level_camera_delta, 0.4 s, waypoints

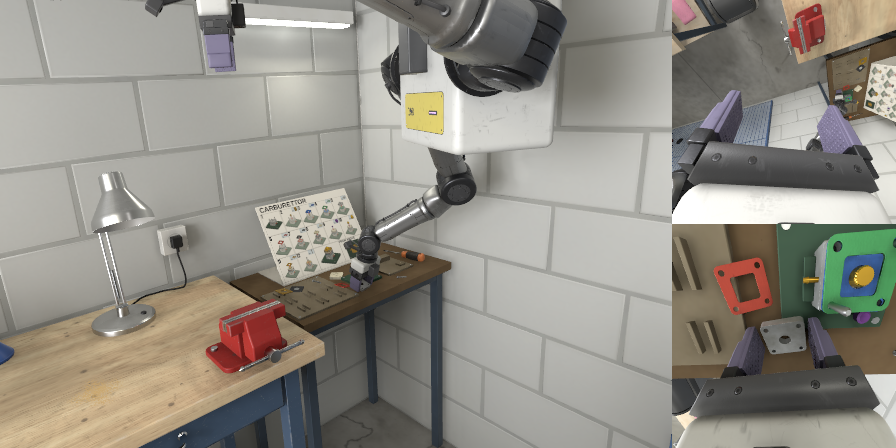R 47 609 1417, -20 95 24, 69 -4 73, 55. L -198 -73 851, 0 100 0, -16 0 99, 94. Base. Camera 618, -2 27 96, 100 6 0

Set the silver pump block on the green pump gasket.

R500500501500500500484 L500500500 B500500500
